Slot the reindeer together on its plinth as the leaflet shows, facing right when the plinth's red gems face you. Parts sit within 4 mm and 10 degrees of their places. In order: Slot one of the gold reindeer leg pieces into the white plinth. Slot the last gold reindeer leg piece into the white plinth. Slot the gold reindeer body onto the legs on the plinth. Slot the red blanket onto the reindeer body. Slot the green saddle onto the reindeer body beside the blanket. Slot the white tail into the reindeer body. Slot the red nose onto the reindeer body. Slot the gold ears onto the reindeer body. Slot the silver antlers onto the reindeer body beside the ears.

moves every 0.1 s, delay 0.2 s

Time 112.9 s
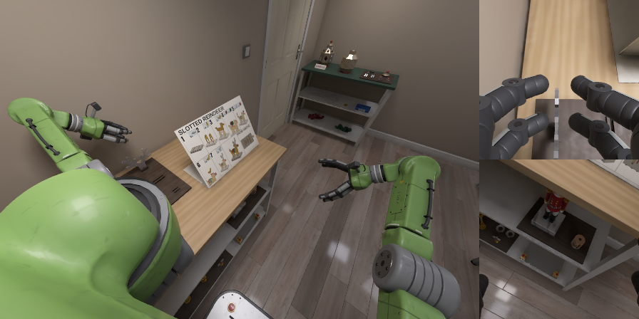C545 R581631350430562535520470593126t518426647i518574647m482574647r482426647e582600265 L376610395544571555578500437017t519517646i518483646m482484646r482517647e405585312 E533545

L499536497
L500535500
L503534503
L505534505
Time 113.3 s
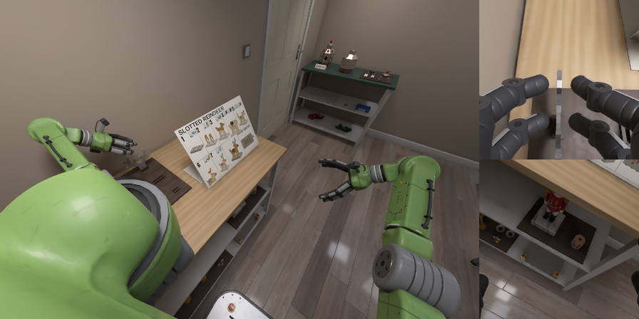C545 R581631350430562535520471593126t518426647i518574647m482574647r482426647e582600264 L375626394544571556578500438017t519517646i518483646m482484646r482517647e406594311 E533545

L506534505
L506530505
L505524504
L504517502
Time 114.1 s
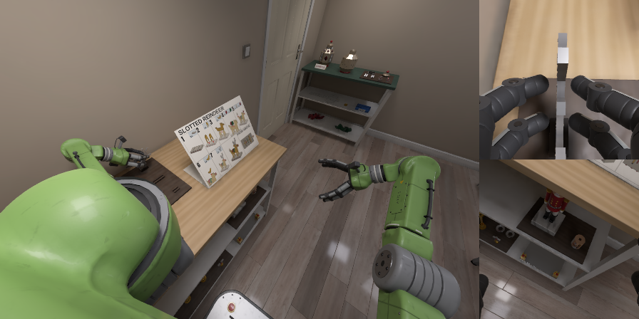C545 R581631350430562535520471593126t518426647i518574647m482574647r482426647e582600264 L378648399544571556579500438017t519517646i518483646m482484646r482517647e409603312 E533545

hold
hold
hold
L501498498
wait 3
Lt500496500i500504500m500505500r500495500
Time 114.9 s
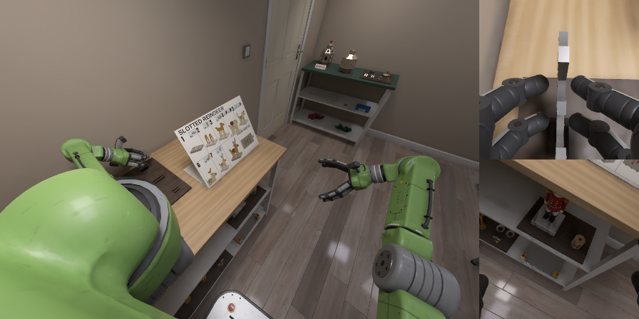C545 R581631350430562535520471593126t518426647i518574647m482574647r482426647e582600264 L378648399544571556579500438017t519517646i518483646m482484646r482517647e409603312 E533545

hold
Lt500496500i500504500r500495500
Lt500496500i500504500m500505500r500495500
Lt500496500i500504500m500505500r500495500
Lt500496500i500504500m500505500r500495500
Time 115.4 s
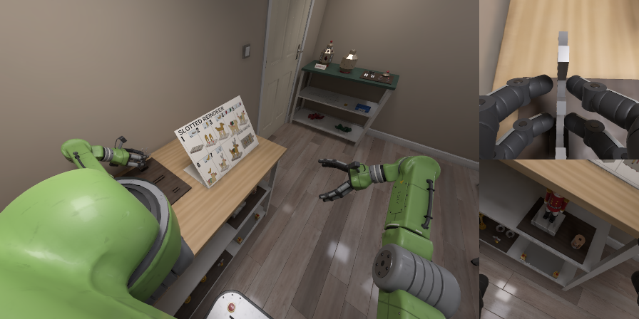C545 R581631350430562535520471593126t518426647i518574647m482574647r482426647e582600264 L378648399544571556579500438009t519513646i518487646m482488646r482512647e409603312 E533545

Lt500496500i500504500m500501500r500499500
Lt500498499i500504499m500505498r500495498
Lt500492496i500513494m500514493r500485493
Lt500487493i500521489m500523488r500477488
L501498499t500485492i500523487m500525486r500475486
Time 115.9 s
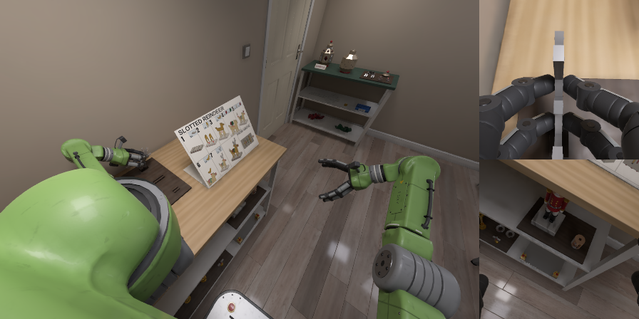C545 R581631350430562535520471593126t518426647i518574647m482574647r482426647e582600264 L378648399544571556579500438003t519509646i518490647m482491647r482510647e409603312 E533545

L501497498m500524487
L501493498
L500488498
L500480498500497500500e502500499
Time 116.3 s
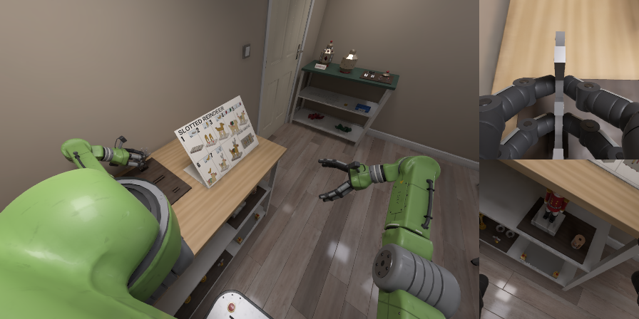C545 R581631350430562535520471593126t518426647i518574647m482574647r482426647e582600264 L378648399544571556579500438000t519508646i518492646m482492646r482508646e409603312 E533545

L500474496500493500500e506507495
L499469492500489500500
L497466487500485500500
L496465482500482500500
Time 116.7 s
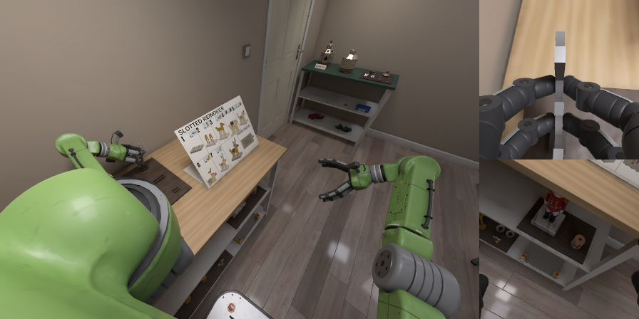C545 R581631350430562535520471593126t518426647i518574647m482574647r482426647e582600264 L378639398539571558583500444000t519508646i518492646m482492646r482508646e410605311 E533545

L495466479500482500500
L494468477500482499500
L494470476500482499500
L493472474500482500500
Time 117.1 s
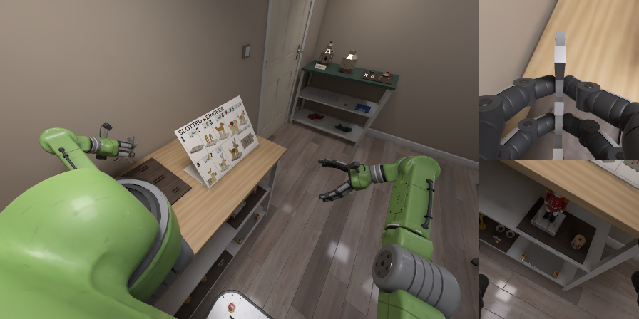C545 R581631350430562535520471593126t518426647i518574647m482574647r482426647e582600265 L375625391522571567595501468000t519508646i518492646m482492646r482508646e415609304 E533545

L492472473500481500500
L492472471500481500500
L492473470500482500500
L492475469500482500500
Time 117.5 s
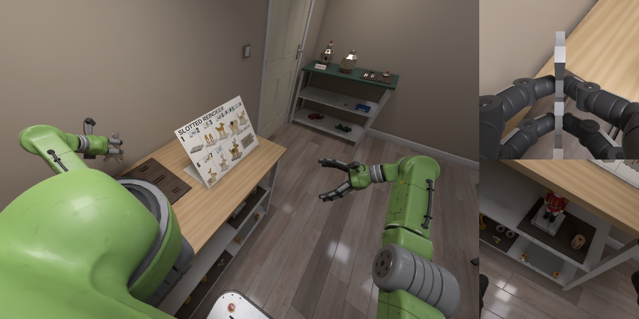C545 R580631350430562535520471593126t518426647i518574647m482574647r482426647e582600265 L371613380503571571600500496000t519508646i518492646m482492646r482508646e420610297 E533545

L492476469500482500500
L492477469500481500500e506498492
L492478469500481500500e504498494
L492479470500482500500
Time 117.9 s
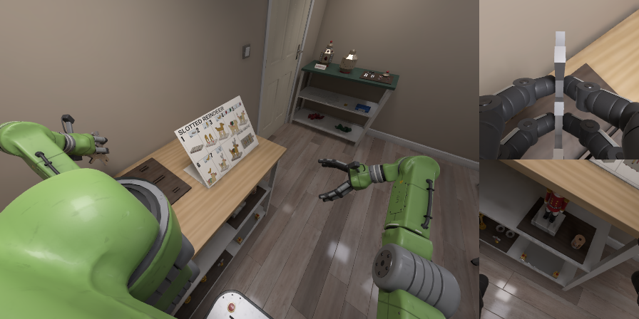C545 R580631350430562535520471593126t518426647i518574647m482574647r482426647e582600265 L367602367483570569597500523000t519508646i518492646m482492646r482508646e424610292 E533545

L491479470500482500500
L492482472499482499500
L494484476499484500500
L496487481500488500500
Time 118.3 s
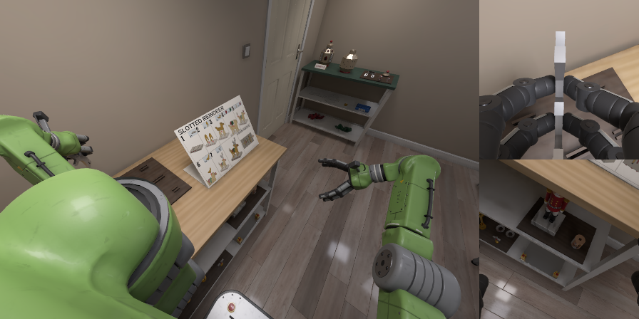C545 R580630350430562535520471593126t518426647i518574647m482574647r482426647e582600265 L363593354465570562587500549000t519508646i518492646m482492646r482508646e426608288 E533545

L497490486500493500500
L498494490500496500500
hold
hold
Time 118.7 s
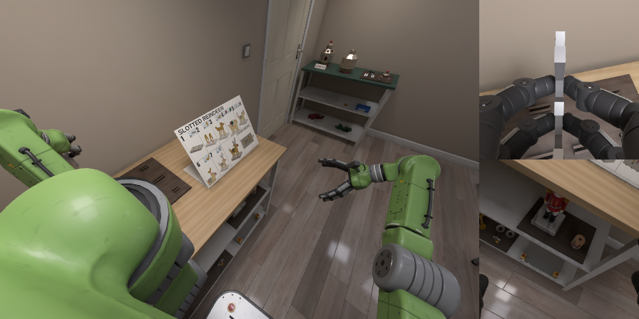C545 R580630350430562535520471593126t518426647i518574647m482574647r482426647e581600265 L360588347456571556579500562000t519508646i518492646m482492646r482508646e427605287 E533545

L500499499
hold
B499497505
B495490519
B491479537
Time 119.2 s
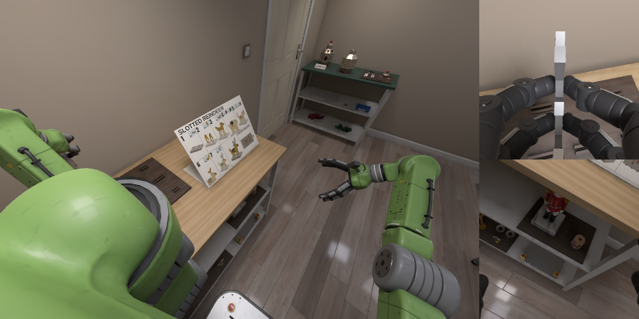C545 R580630350430562535520471593126t518426647i518574647m482574647r482426647e582600265 L360588347456571555578500562000t519508646i518492646m482492646r482508646e427605287 E533545

B488471551
B486467557
L502496495 B487469555
B489474545
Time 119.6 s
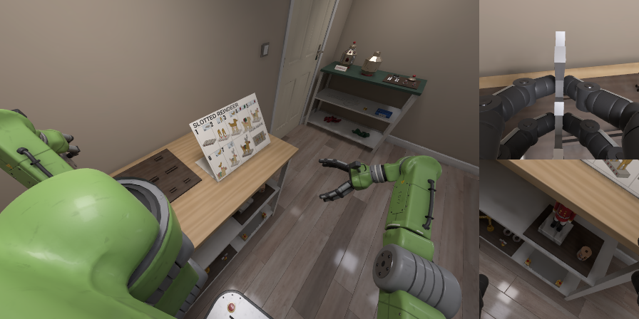C545 R581630350430562535520471593126t518426647i518574647m482574647r482426647e582600263 L361589346456571555578500562000t519508646i518492646m482492646r482508646e429605289 E533545

B494484529
hold
hold
hold
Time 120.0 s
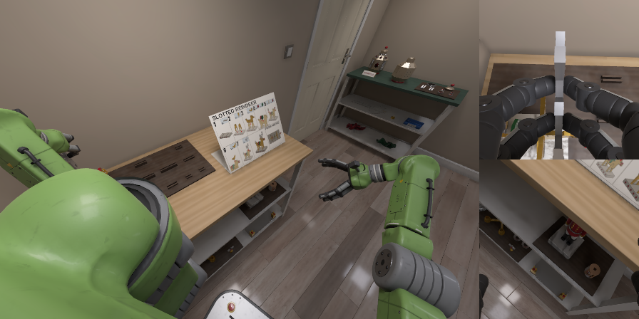C544 R580630351430562535520470593126t518426647i518574647m482574647r482426647e581600267 L360587348456570556578500562000t519508646i518492646m482492646r482508646e427605289 E533545

hold
hold
hold
hold
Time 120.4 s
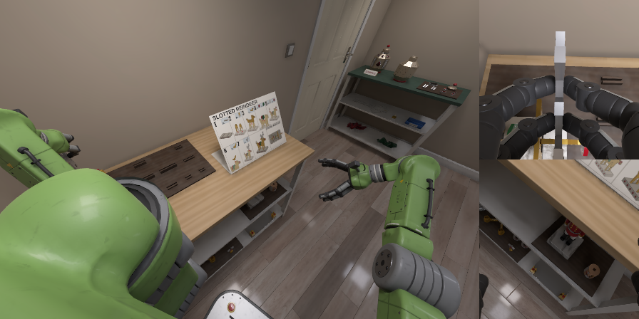C545 R580630350430563535520471593126t518426647i518574647m482574647r482426647e582600264 L360589347456571555578500562000t519508646i518492646m482492646r482508646e428605286 E533545

hold
hold
hold
E505499
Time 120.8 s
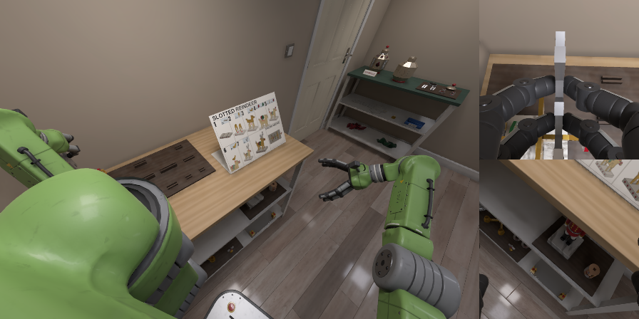C545 R580630351430562535520470593126t518426647i518574647m482574647r482426647e581600265 L360588347456571555578500562000t519508646i518492646m482492646r482508646e427605287 E533545

E524495
E555488
E590480
E618474
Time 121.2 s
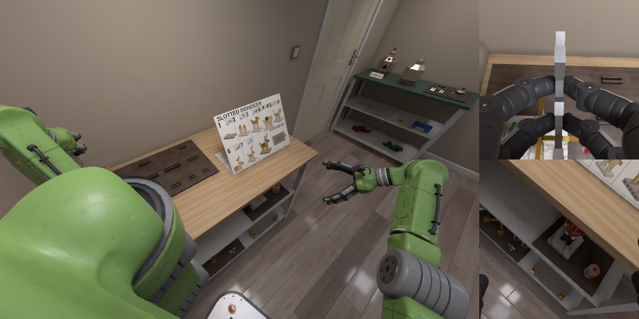C544 R586630346432562538525470592126t518426647i518574647m482574647r482426647e583600260 L366588353459571558581500558000t519508646i518492646m482492646r482508646e430605290 E535544

E633471
E633471
E618474
E590480
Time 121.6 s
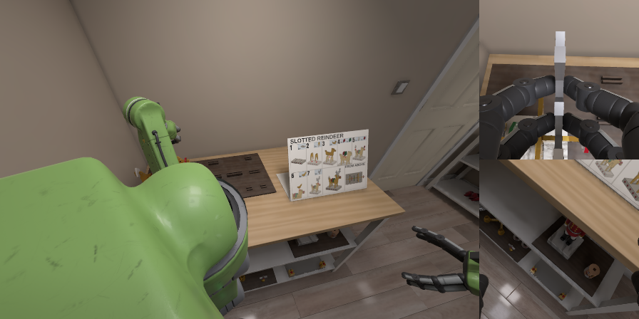C538 R631633289458562566565471570126t518426647i518574647m482574647r482426647e588603215 L440591399490571570599500513000t519508646i518492646m482492646r482508646e467608313 E564538

E554488
hold
hold
hold
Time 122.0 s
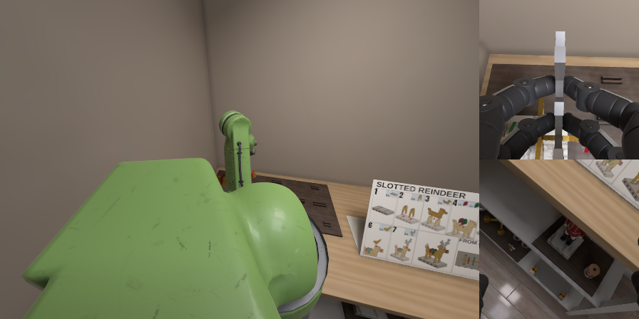C533 R645635236485562577586471541126t518426647i518574647m482574647r482426647e578605182 L507593407517571569597500477000t519508646i518492646m482492646r482508646e500610318 E585534

hold
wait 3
L499501499
L499503499
L499504498
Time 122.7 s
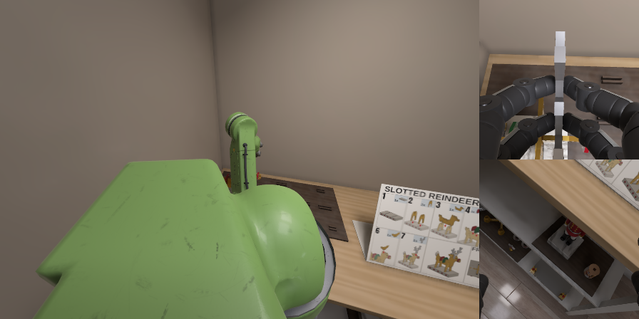C533 R645635233486562577587471540126t518426647i518574647m482574647r482426647e577605181 L510593407518571569597500475000t519508646i518492646m482492646r482508646e502610317 E586533

L500503498499500501500
L500503499
L499503499
L499504499
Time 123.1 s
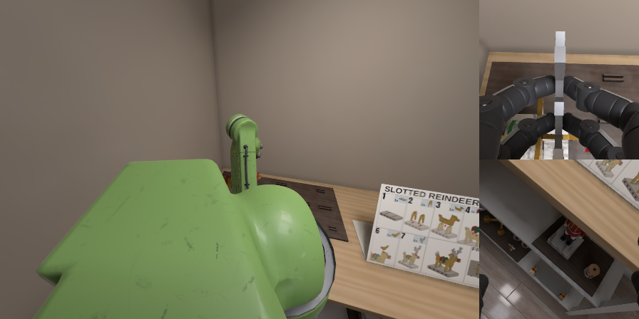C533 R645635233486562577587471540126t518426647i518574647m482574647r482426647e577605181 L510595407517571568597501475000t519508646i518492646m482492646r482508646e502611317 E586533

L499503499
L499503499
L499504498
L499504498
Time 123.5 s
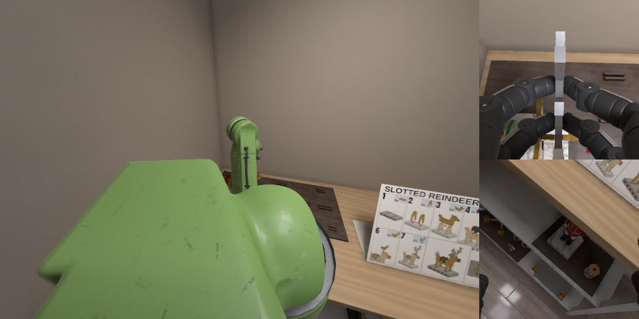C533 R645635233486562577587471540126t518426647i518574647m482574647r482426647e577605181 L510597407517571568597501475000t519508646i518492646m482492646r482508646e502612316 E586533

L499504499500501500500
L499504499
L499504499500500500500
L499504499
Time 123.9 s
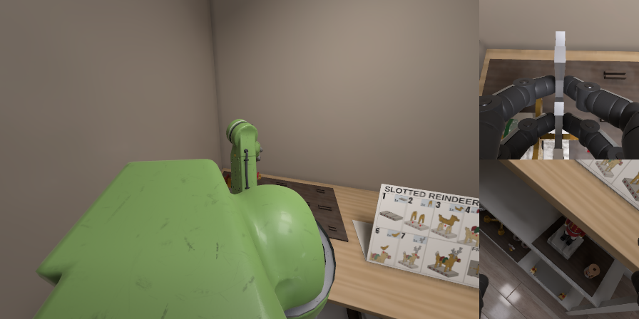C533 R645635233486562577587471540126t518426647i518574647m482574647r482426647e577605181 L510599407518572568597501474000t519508646i518492646m482492646r482508646e502613316 E586533

L499504499
L499505498
L499505498
L499504499
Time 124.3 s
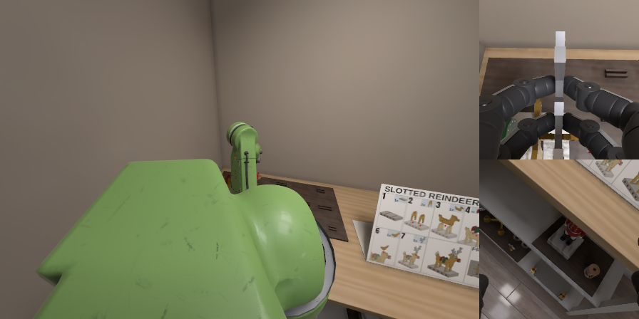C533 R645635233486562577587471540126t518426647i518574647m482574647r482426647e577605181 L510601407517572568597501474000t519508646i518492646m482492646r482508646e503615315 E586533

L499504499
L499504499
L499504499
L499504499
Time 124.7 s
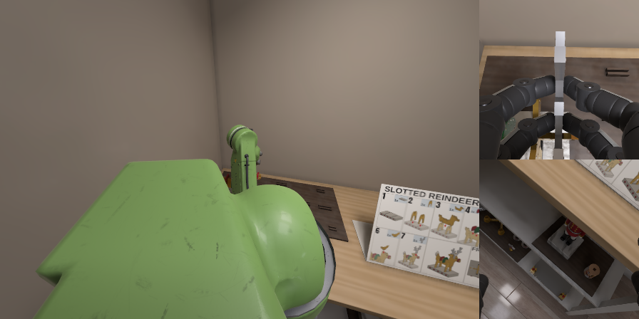C533 R645635233486562577587471540126t518426647i518574647m482574647r482426647e577605181 L510604407517572568597501474000t519508646i518492646m482492646r482508646e503616314 E586533

L499504498
L499504498
L499504499
hold
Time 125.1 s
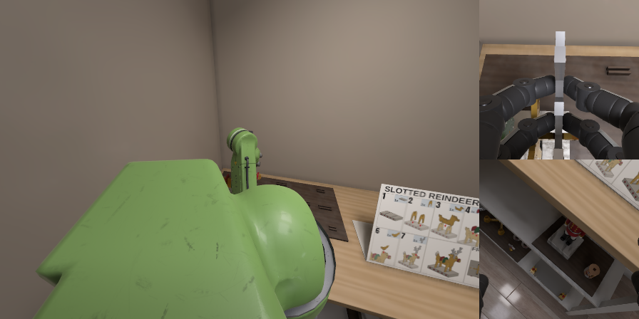C533 R645635233486562577587471540126t518426647i518574647m482574647r482426647e577605181 L510606407517572568597501474000t519508646i518492646m482492646r482508646e503618313 E586533

L499500499
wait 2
L499498499t500490495i500516493m500517492r500483492
L499497499t500497499i500505498m500505498r500495498
Lt500501500i500499500m500499500r500501500
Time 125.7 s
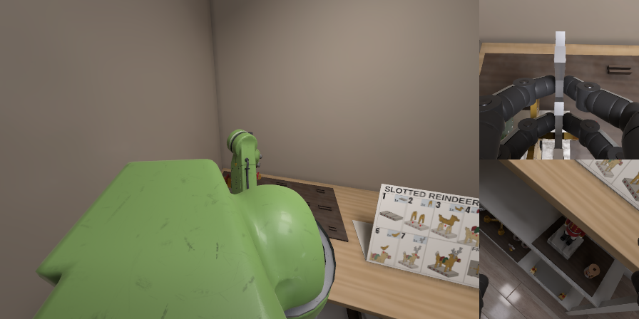C533 R645635233486562577587471540126t518426647i518574647m482574647r482426647e577605181 L510607407517572568597501474000t519508646i518492646m482492646r482508646e503619312 E586533

L499496498t500501500i500499500m500499500r500501500
L498492497t500502500i500498500m500498500r500501500
L498487496t500502499m500498499r500502499
L497480494t500507500i500494500m500493500r500507500
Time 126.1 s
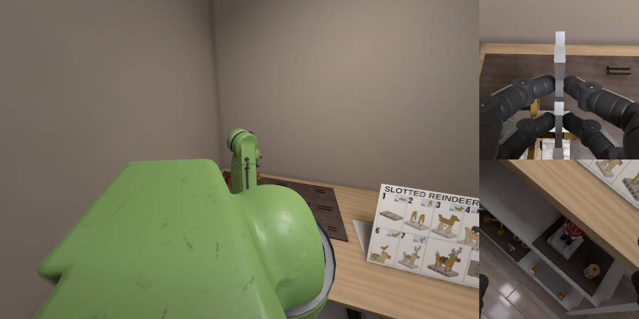C533 R645635233486562577587471540126t518426647i518574647m482574647r482426647e577605181 L510606407517572568597501474004t519510646i518490646m482490647r482510647e503618313 E586533

L497474492t500508501i500492500m500491500r500509500
L498470491t500507501e499482507
Re501500500 L500469490i500495500e500483509
Re501502500 L507470489e504484508
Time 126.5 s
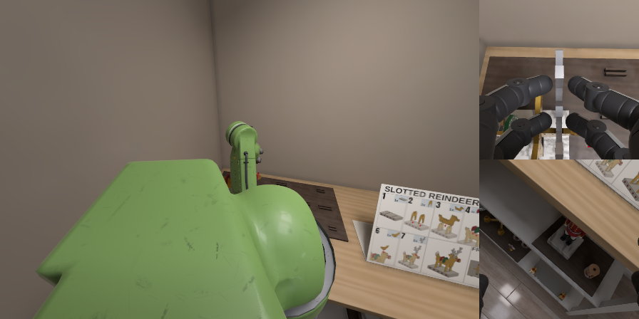C533 R645635233486562577587471540126t518426647i518574647m482574647r482426647e577605181 L510598405517571568597501474015t519516646i518485646m482485646r482516647e502613314 E586533

L516474488t500501500e508486508
Re501501500 L528478487e515488505
Re501502500 L537483486e520490500
L543491487e523495497
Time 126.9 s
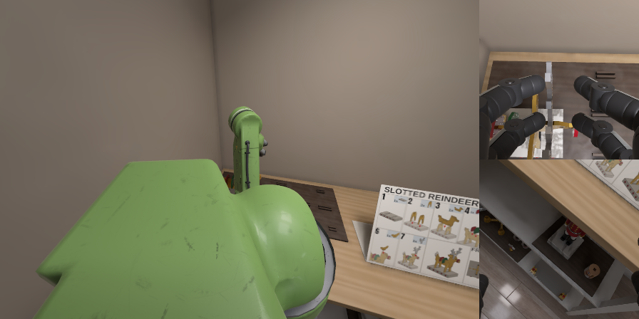C533 R645635233486562577587471540126t518426647i518574647m482574647r482426647e577606181 L513587401517572568597501474023t519520647i518480646m482480647r482520647e504607317 E586533

L546500489e525501496
Re501496500 L547506491e525507497
L545510492e524509496
L539510493e520507494
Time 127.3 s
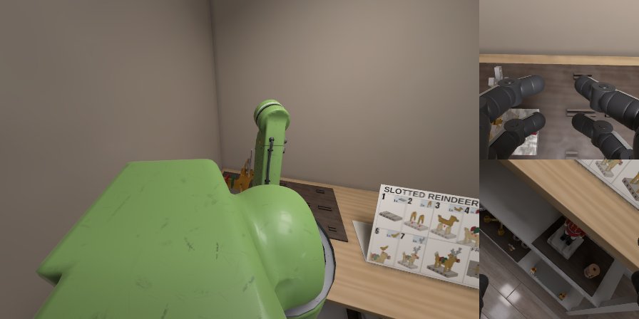C533 R645635233486562577587470540126t518426647i518574647m482574647r482426647e577606181 L531583396517572568597501475024t519520647i518480646m482480647r482520647e513605316 E586533

L531509494
L521506495
L513503497
L506501498
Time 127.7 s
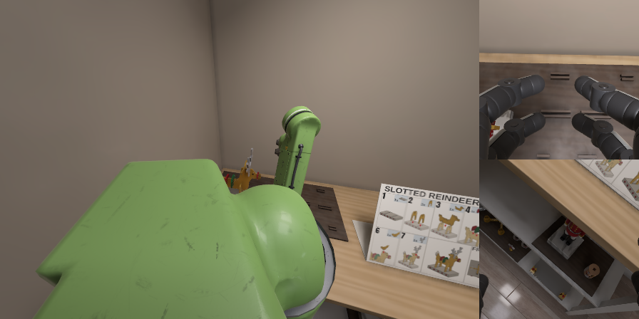C533 R645635233486562577587471540126t518426647i518574647m482574647r482426647e577605181 L548587393517572568597501475024t519520647i518480646m482480647r482520647e522607314 E586533

hold
hold
hold
hold
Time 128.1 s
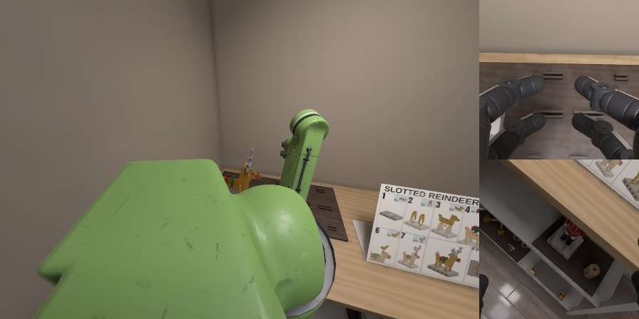C533 R645635233486562577587471540126t518426647i518574647m482574647r482426647e577605181 L553588393517572568597501475024t519520647i518480646m482480647r482520647e524608314 E586533

hold
hold
hold
hold
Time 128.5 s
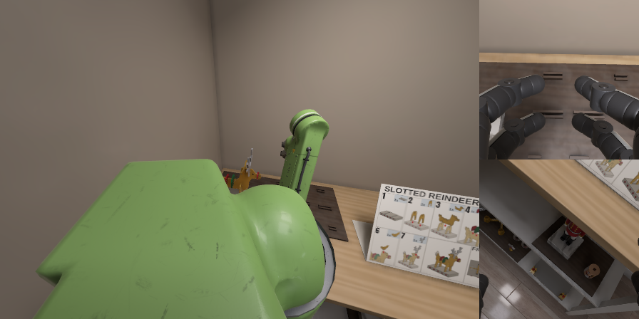C533 R645635233486562577587471540126t518426647i518574647m482574647r482426647e577605181 L552588393517572568597501474024t519520647i518480646m482480647r482520647e523608314 E586533

hold
hold
hold
hold
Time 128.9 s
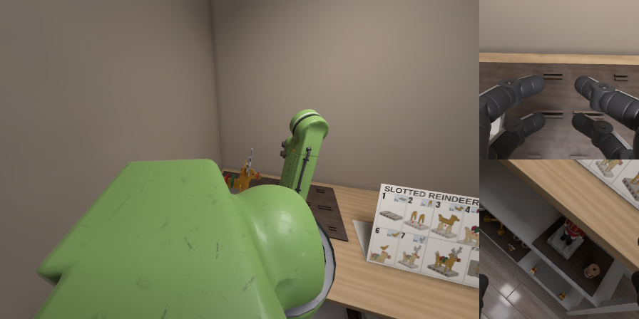C533 R645635233486562577587471540126t518426647i518574647m482574647r482426647e577605181 L552588393517572568597501474024t519520647i518480646m482480647r482520647e523608314 E586533

done
